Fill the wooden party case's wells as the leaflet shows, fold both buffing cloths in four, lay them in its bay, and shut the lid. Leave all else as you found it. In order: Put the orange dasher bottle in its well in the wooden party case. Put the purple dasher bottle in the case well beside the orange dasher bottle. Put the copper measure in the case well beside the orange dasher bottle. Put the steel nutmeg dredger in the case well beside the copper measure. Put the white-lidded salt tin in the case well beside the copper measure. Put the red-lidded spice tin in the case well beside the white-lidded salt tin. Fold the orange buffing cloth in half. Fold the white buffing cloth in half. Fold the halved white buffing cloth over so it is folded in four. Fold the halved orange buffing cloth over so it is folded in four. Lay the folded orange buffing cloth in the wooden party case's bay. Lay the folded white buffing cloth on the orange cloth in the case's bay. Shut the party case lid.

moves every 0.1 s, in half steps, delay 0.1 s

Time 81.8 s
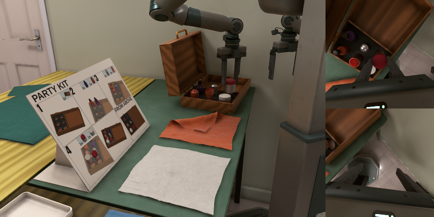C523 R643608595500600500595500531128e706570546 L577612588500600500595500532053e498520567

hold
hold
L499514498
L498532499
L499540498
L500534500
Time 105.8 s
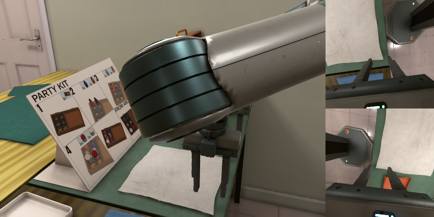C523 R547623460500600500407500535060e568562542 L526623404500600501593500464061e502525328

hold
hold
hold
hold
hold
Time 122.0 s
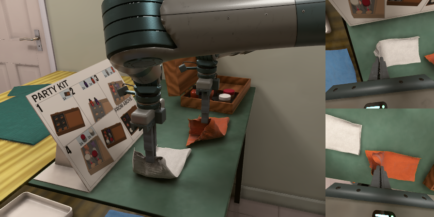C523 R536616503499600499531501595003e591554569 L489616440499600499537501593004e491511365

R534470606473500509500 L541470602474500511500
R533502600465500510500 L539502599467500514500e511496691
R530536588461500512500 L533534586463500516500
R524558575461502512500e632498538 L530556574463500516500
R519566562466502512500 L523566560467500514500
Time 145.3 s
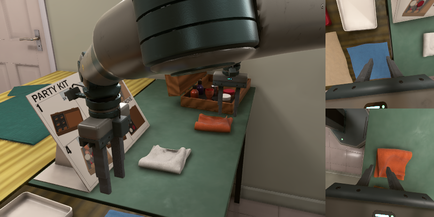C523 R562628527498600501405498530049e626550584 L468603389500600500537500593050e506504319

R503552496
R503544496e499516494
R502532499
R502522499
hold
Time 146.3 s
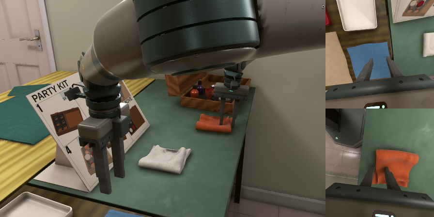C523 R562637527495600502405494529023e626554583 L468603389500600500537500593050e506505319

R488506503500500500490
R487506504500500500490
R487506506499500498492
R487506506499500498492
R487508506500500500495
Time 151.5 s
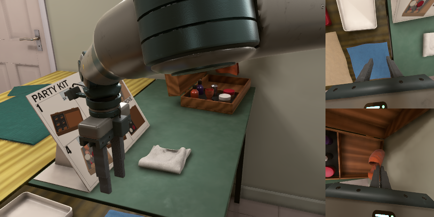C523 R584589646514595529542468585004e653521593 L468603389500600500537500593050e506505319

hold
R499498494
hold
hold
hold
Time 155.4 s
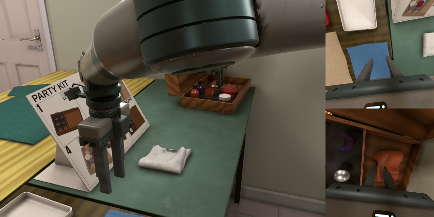C523 R572624621515594531542466584026e643536590 L468603389500600500537500593050e506504319

R495424480491500504500e511464508
R494434478480500510500e517466507
R492442475469500515500
R491446469464500518500
R486450458462498518500
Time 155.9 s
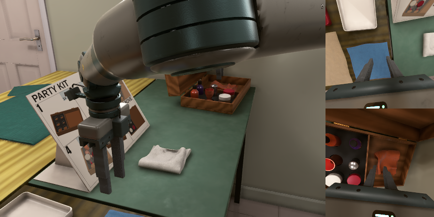C523 R570611616508598517544481588026e648529592 L468603389500600500537500593050e506505319

R480456445464494518504
R470468421474482511500
R462480400485470505504
R454490380494460501500
R451496373498458501504
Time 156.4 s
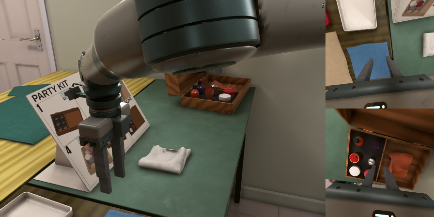C523 R562605597500600500528500596036e648529592 L468603389500600500537500593050e506505319

R451500368500456500500
R452500370500456500503e437520495
R451502368500456500500
R449500369498458501503
R451500368498458501500
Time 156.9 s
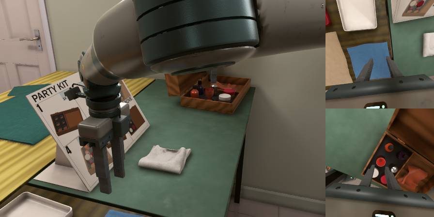C523 R553605573500600501500499600042e636533591 L468603389500600500537500593050e506504319

R450500371498458501503
R452500370500458500500
R449500369500458500503
R451502368500458500500e395526467
R449502369500456500503
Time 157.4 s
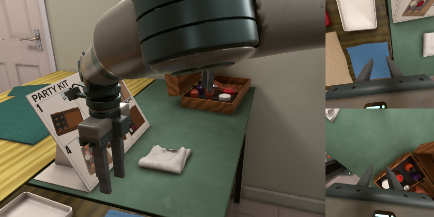C523 R542606546500600501470499595048e617540586 L468603389500600500537500593050e506504319

R452502370500456500500
R452500370498456501503
R452500370498458501500
R452502370498458501503
R450504371500458500500
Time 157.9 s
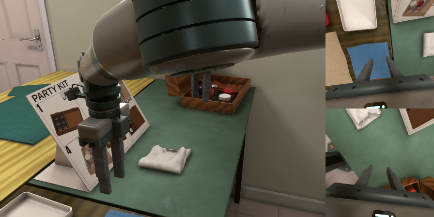C523 R531606519500600500442500581057e594545575 L468603389500600500537500593050e506505319

R450508371500458500503
R453514372500458500500
R453518372498458501500
R454524373498460501500e410514408
R453530376498462501500e416512405
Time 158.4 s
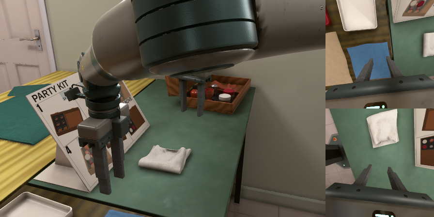C523 R519610489501600500418500558060e573549558 L467603388500600500537500593050e506505319

R454538378501464502500
R455542382499466503500
R462540396499470503500
R470532417498476501500
R484520450
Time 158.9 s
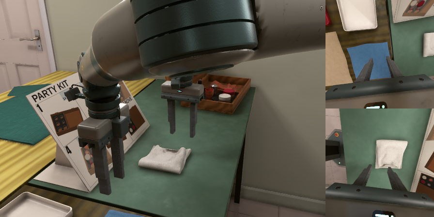C523 R511618468501600500408500539060e559552538 L467603388500600500537500593050e506504319

R493508477
hold
hold
hold
hold
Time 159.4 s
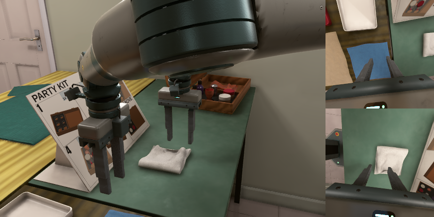C523 R510619465500600500407500537060e558553535 L467603389500600500537500593050e506504319

hold
hold
hold
R504498503
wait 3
R505522496502498504494
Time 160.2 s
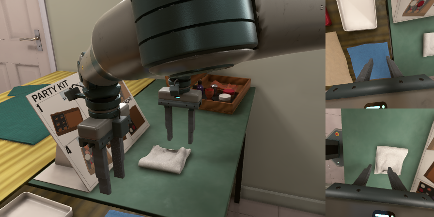C523 R510619465500600500407500537060e558553535 L467603389500600500537500593050e506504319

R507546492503498505488
R511568486504496507500
R509574487502498508500
R508568489502498508500
R505558496
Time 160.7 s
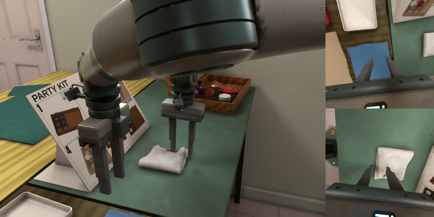C523 R511633463496600502407495535048e560559533 L467603388500600500537500593050e506504319

R504542498
R503528501
R503514501500500500500
hold
hold
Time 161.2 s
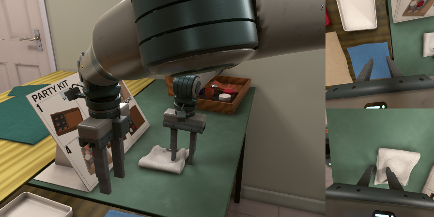C523 R511637463495600502407494535048e562562532 L468603388500600500537500593050e506504319

hold
R497504504500500500487
R494504505500500500473
R492504506
R492504506499500498490
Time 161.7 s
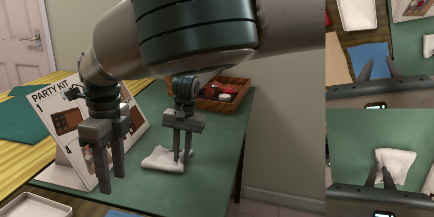C523 R510637463495600502406494535022e561562532 L468603388500600500537500593050e506505319

R488504508499500498490
R488506508500500500493
R487506509500500500493
R488506508500500500495
R492506506500500500495
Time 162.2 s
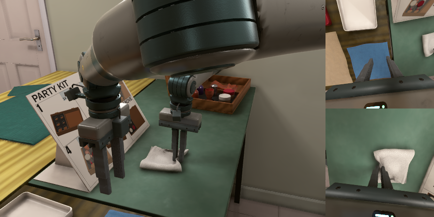C523 R508637464495600502406495535008e561561531 L468603388500600500537500593050e506505319

hold
hold
hold
R502478504
R504446505500502500500
R505412511500508500500
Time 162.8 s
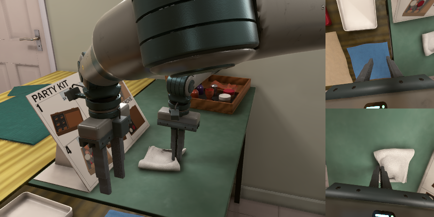C523 R507634465495600502406495535004e560560532 L467603389500600500537500593050e506505319

R511388519500516500500e488446530
R517374534499526498500e493440541
R523370547497534499500e500440549
R526370554497540499500
R525372557499542498500
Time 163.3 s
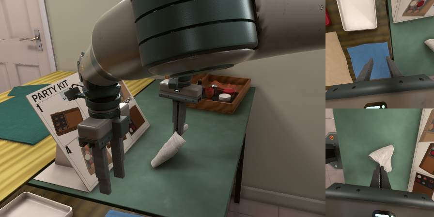C523 R510610471495600502415495552004e560549541 L468603388500600500537500593050e506505319

R526372558499542498500e505412555
R527374560499544498500e508390563
R533382571499546498500e519382571
R538394582499546498500e532404569
R545414596499542498500e552418579
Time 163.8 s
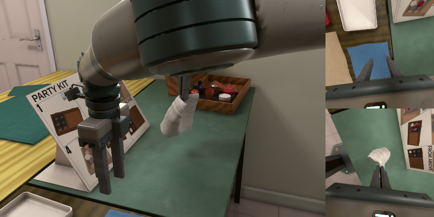C523 R515585485496600503435495576004e563529554 L467603388500600500537500593050e506504319

R549434610502538499500e565422582
R554456623504534498500
R556476628504532498500
R558488632504530498500
R558496632504528498500
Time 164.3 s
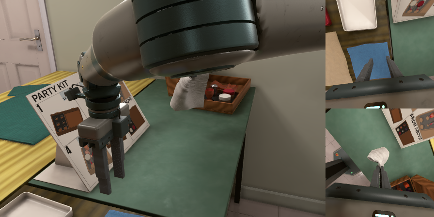C523 R526575510497600505457494590004e580518572 L468603389500600500537500593050e506505319

R558498632504528498500
R558498632504528500500
R558498632504528500500e610490555
R558498632504528500500
R558498632504528500500
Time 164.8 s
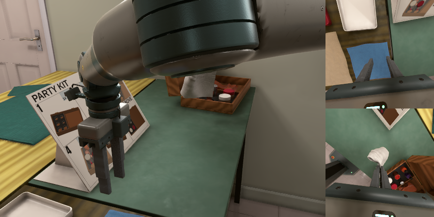C523 R537575537499600508476492597004e604517586 L468603389500600500537500593050e506505319

R558500632504528500500
R558500632506528499500
R557498630506528499500
R557498630504528500500
R557498630504528500500e589492514
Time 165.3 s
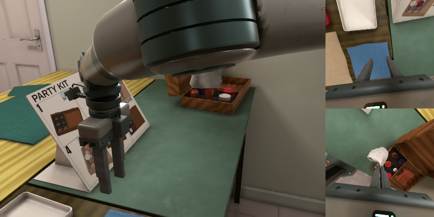C523 R549575565501599511496489599004e626516592 L468603389500600500537500593050e506505319

R558498632504528500500e583488511
R557498630504528500500
R557498630504528500500
R557498630506528499500
R557498630506528499500
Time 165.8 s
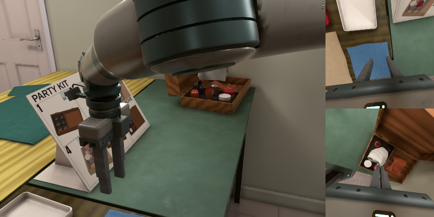C523 R560575592503599512516487598004e643514594 L468603389500600500537500593050e506505319

R557498630506528499500
R557496630504528500500
R559498629505528502500
R558502627505530502500e524494499
R558512627509528500500e515496499
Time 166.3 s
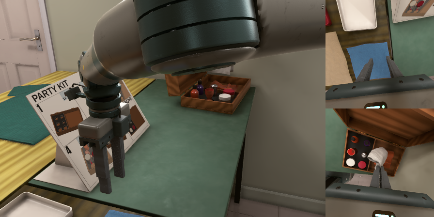C523 R572576620506599514536485592004e652514593 L468603389500600500537500593050e506505319

R557526621515520495500e506502499
R554540614522512491500e497514499
R547546597525504488500
R538544577524502490500
R525530546516500492500
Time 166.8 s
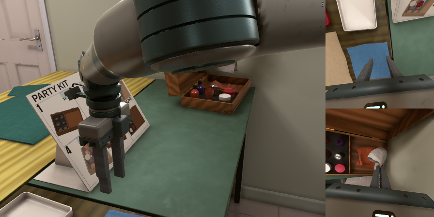C523 R583583643513596525543472586004e653515593 L468603389500600500537500593050e506504319

R512514521
hold
hold
hold
hold
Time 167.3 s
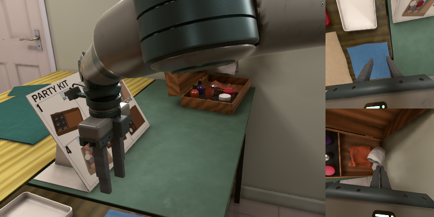C523 R584585646515595529542468585004e653516593 L468603389500600500537500593050e506504319

hold
R499498494
hold
hold
hold
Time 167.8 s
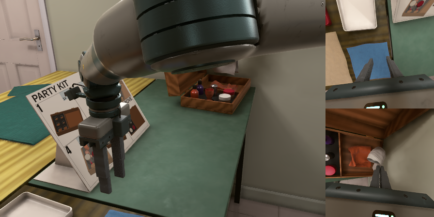C523 R584586645515595529542468585004e653516593 L468603389500600500537500593050e506504319

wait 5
R503520496506500499500
R504546494510500497500
R504570489514500493500
R500578482516500492500
R490578467514500493500
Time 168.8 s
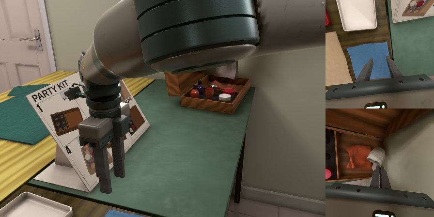C523 R584595644518592535541461582004e652519593 L468603389500600500537500593050e506504319

R480572450511500495500
R472568438
R468568431e463528498
R470574434496500502500e463526498
R473580440491500504500
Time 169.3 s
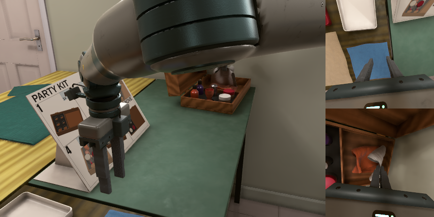C523 R579611633520590539540456580004e646525593 L468603389500600500537500593050e506504319

R479578452487500506500
R485576461486500507500
R486568467487500509500
R487560469487500509500
R485548465487500509500
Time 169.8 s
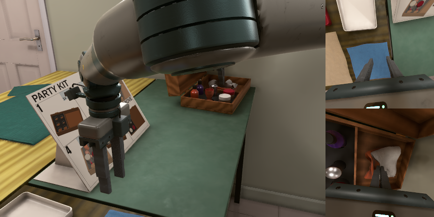C523 R575627624516594531542466584004e642531592 L468603389500600500537500593050e506505319

R482534464486500507500
R488520470
hold
hold
hold
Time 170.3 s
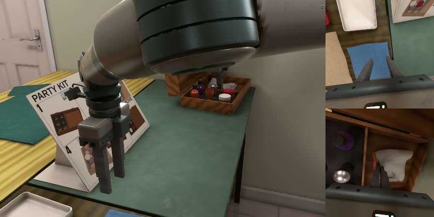C523 R572632620513596525543472586004e641533591 L468603389500600500537500593050e506505319

hold
R501496497500500500516
R501494497
R501492497
R502490499
R501488497
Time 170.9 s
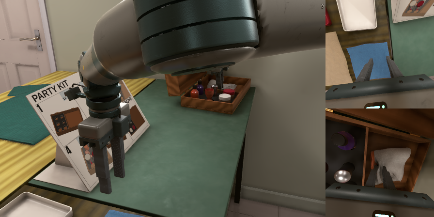C523 R572631619513596525543472586020e641533591 L468603389500600500537500593050e506505319

R501484497501500502504
R499466494
R496444493
R494420492
R493406495500498500506e505464506
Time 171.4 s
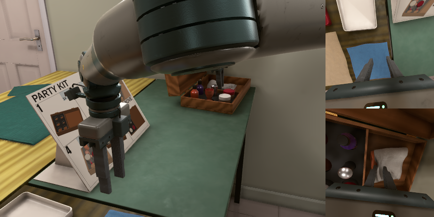C523 R572625619512596525543472586024e644530592 L468603389500600500537500593050e506505319

R487406504499488498500
R480412514499476498506
R474416524499464498500
R469416533500458500505
R467414536500454500500
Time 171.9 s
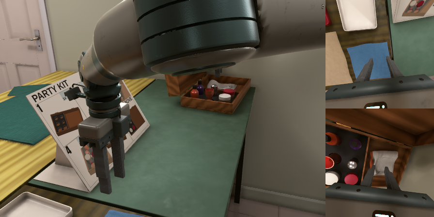C523 R568606621509596526530472591041e645523593 L468603389500600500537500593050e506505319

R467412536500454500505
R466414535500454500500
R468414534500454500504
R467414532500456500500
R468412531500456500500
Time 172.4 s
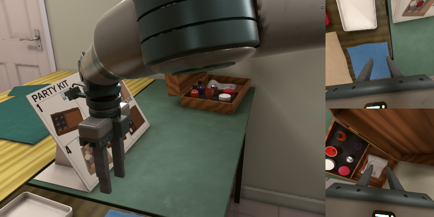C523 R560589629500596527499473596050e644518593 L468603389500600500537500593050e506505319

R464400531500458500500e476470501
R462386532500460500500e467462501
R452378526500460500500
R447382519500458500500
R447404510500456500500
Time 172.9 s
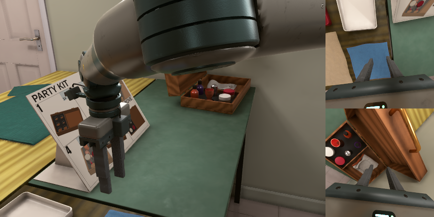C523 R552567635492597525470474592050e637511593 L468603389500600500537500593050e506505319

R453426503501456502500
R457444499503456501500
R457450494503454501500
R454452493500454500500
R449452492500454500500
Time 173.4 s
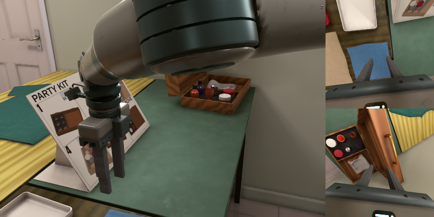C523 R542553636484596521442474577050e629507593 L468603389500600500537500593050e506505319

R446454491500454500500
R446454491500454500500
R451458491500456500500
R456466492500458500500
R460488495501466502500
